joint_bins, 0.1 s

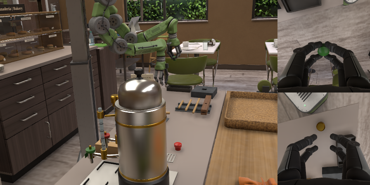R joints -23 -18 46 63 144 110 113, 417 -55 815, 0 0 -100, 59 81 0, 33, tips 18 -25 146, 18 25 146, -18 25 146, -18 -25 146. L joints -13 16 14 86 114 143 93, 548 133 949, 11 14 -98, -78 63 0, 4, tips 19 9 145, 18 -11 145, -18 -10 145, -18 8 145. Torso joints 805. Base. Camera 135 -1924 1331, 6 95 -29, 100 -8 -5

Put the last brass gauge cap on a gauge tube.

124 125 126 130 130 123 127 68 128 128 128 128 128 128 128 128 128 128 128 128 128 128 128 128 128 128 128 0 128 128 128 128 128 128 128 128 128 128 128 128 128 128 128 128
